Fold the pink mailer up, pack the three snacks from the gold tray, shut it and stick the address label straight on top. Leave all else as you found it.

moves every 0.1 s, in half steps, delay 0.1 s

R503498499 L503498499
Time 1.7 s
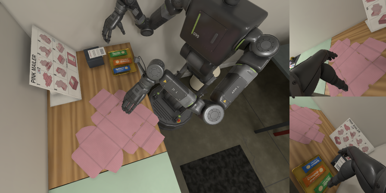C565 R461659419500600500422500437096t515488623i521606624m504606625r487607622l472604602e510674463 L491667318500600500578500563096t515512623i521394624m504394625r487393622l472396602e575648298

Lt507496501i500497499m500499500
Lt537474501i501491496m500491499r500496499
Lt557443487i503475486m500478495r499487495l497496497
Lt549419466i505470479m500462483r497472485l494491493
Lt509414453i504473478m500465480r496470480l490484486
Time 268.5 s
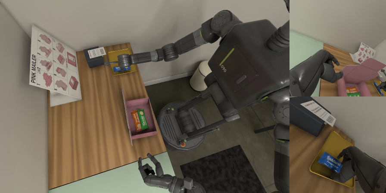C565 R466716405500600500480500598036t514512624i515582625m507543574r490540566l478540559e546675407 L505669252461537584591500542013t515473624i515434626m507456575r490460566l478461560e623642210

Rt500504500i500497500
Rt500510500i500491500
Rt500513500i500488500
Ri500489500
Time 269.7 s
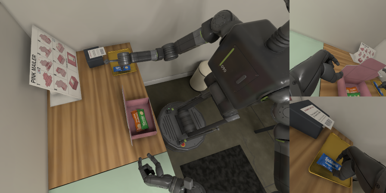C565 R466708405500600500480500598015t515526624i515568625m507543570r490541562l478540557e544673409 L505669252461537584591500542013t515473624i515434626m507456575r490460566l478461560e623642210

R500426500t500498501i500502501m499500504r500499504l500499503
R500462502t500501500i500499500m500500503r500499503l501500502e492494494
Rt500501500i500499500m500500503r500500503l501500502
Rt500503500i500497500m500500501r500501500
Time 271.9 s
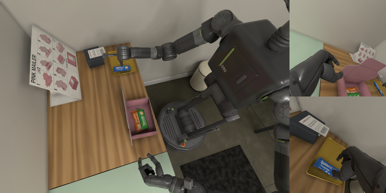C565 R466700405500600500481500598023t515520624i515573625m506543574r490540566l478539560e543672406 L505669252461537584591500542013t515473624i515434626m507456575r490460566l478461560e623642210

R502520502t500497500
R502520502500502500500t500495500i500505500
R502520502t500498500i500503500
R500520502498502500500t500495500i500505500
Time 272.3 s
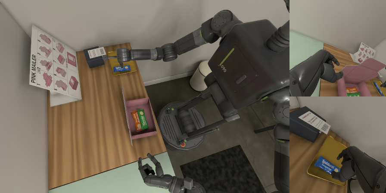C565 R466705406500600500483500598031t515515624i515579625m506543574r490540566l478539560e544673406 L505669252461537584591500542013t515473624i515434626m507456575r490460566l478461560e623642210

R502522502
R502524500
R502526500
R500528502
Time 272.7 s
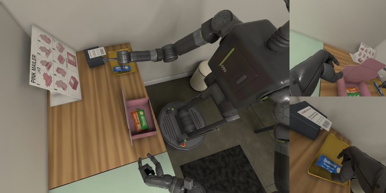C565 R466711406501600499483501599036t515512624i515582625m506543574r490540566l478539560e545674405 L505669252461537584591500542013t515473624i515434626m507456575r490460566l478461560e623642210

R500528502
R502518502
hold
hold
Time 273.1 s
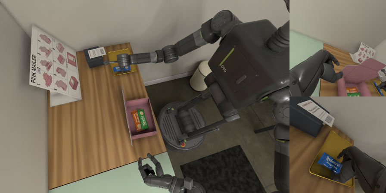C565 R466715406500600499483501599036t515512624i515582625m506543574r490540566l478539560e546675404 L505669252461537584591500542013t515473624i515434626m507456575r490460566l478461560e623642210

hold
hold
R500502502
R500504502
R502504502
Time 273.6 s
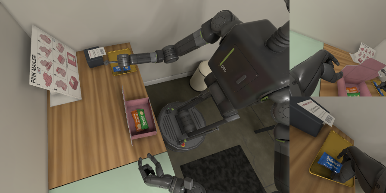C565 R466716406500600499483501599036t515512624i515582625m506543574r490540566l478539560e546675404 L505669252461537584591500542013t515473624i515434626m507456575r490460566l478461560e623642210

R502498502
hold
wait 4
R502498500
R502500498502500502500
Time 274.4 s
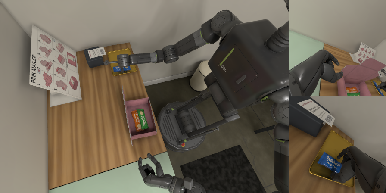C565 R466716406500600499483501599036t515512624i515582625m506543574r490540566l478539560e546675404 L505669252461537584591500542013t515473624i515434626m507456575r490460566l478461560e623642210

R502502498t501504500i500497500
R502502498t501510500i500492500
Rt500513500i500488500
Rt500503500i500495500
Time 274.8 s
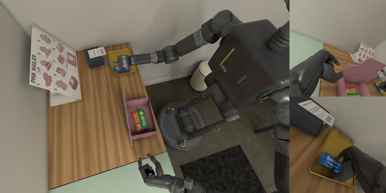C565 R466716405499600500483500599025t515519624i515575625m506543574r490540566l478539560e546675404 L505669252461537584591500542013t515473624i515434626m507456575r490460566l478461560e623642210

Rt500502500i500497500m500500499r500500498l501500498
Rt500502500i500498500m500500497r500500497
Rl501500497
Rt500503500i500497500m500500497r500501498
hold
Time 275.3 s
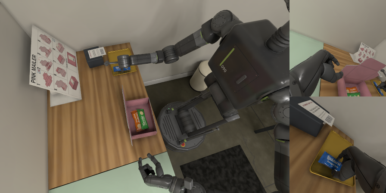C565 R466716405499600500483499599022t515521624i515573626m506543571r490541563l479539557e546675404 L505669252461537584591500542013t515473624i515434626m507456575r490460566l478461560e623642210

Rt500504499i500496499l500501499
R500500502
R500498502r500500499
R502494502t500503500
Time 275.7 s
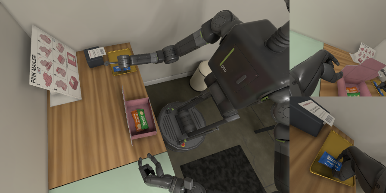C565 R466716405500600500483500599020t515522624i515571625m506543570r490541562l479540556e546675404 L505669252461537584591500542013t515473624i515434626m507456575r490460566l478461560e623642210

R502490502
R502486502
R500482502
R500480502
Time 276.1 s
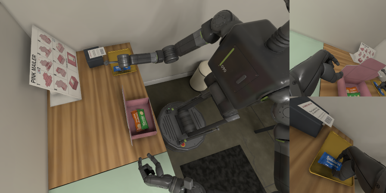C565 R466713405500600500483500599020t515522624i515571625m506543570r490541562l479540556e546675404 L505669252461537584591500542013t515473624i515434626m507456575r490460566l478461560e623642210

R500482502
R502488500
hold
hold
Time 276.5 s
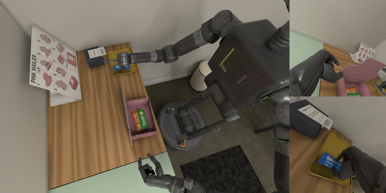C565 R466711405500600500483500599020t515522624i515571625m506543570r490541562l479540556e546675404 L505669252461537584591500542013t515473624i515434626m507456575r490460566l478461560e623642210

hold
hold
hold
hold
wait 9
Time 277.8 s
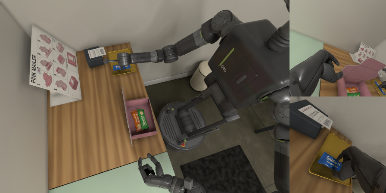C565 R466711405500600500483500599020t515523624i515571625m506543570r490541562l479540556e546675404 L505669252461537584591500542013t515473624i515434626m507456575r490460566l478461560e623642210

hold
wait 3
R500470502
R502442500500498500500
R512438484502488500500
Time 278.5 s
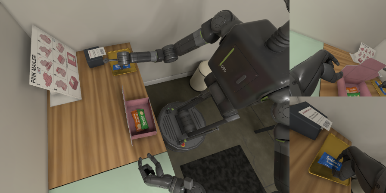C565 R466705405499600500483500598020t515523624i515571625m506543570r490541562l479540556e545674405 L505669252461537584591500542013t515473624i515434626m507456575r490460566l478461560e623642210

R523454461502474502500
R534470439504460504500
R540476427504452504500
R544480423504448504500e530518517
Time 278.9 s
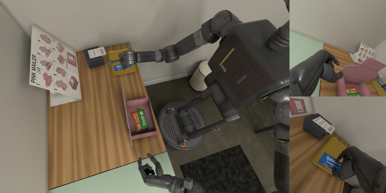C565 R472698393497600503458496591020t515523624i515571625m506543570r490541562l479540556e549677406 L505669252461537584591500542013t515473624i515434626m507456575r490460566l478461560e623642210

R544480423504446504500
R542482423504446504500
R542482421504448506500
R542482421504448506500
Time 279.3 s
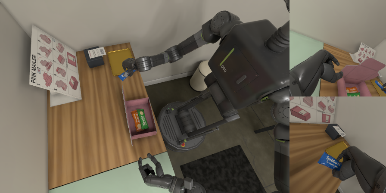C565 R481694376491600504427491567020t515523624i515571625m506543570r490541562l479540556e555680409 L505669252461537584591500542013t515473624i515434626m507456575r490460566l478461560e623642210

R544480423504448504500
R542480423504446504500e506500510
R542482423504446504500e502498510
R542482423504448504500e498498506
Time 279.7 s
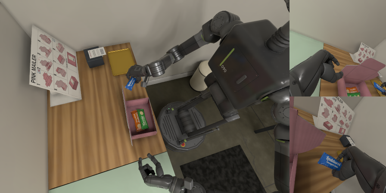C565 R491690357486599504406485529020t515523624i515571625m506543570r490541562l479540556e556680410 L505669252461537584591500542013t515473624i515434626m507456575r490460566l478461560e623642210

R542482421502450504500
R534488409500454504500
R525498391500458502500
R519504379500464500500
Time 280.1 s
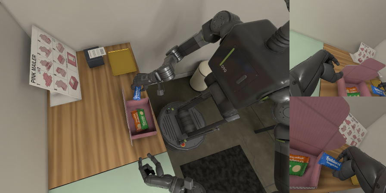C565 R497688340483598501402483501020t515523624i515571625m506543570r490541562l479540556e555681405 L505669252461537584591500542013t515473624i515434626m507456575r490460566l478461560e623642210

R515510376500468500500e480496431
R513524384498474500500e486496436
R509538402498480500500
R506556432
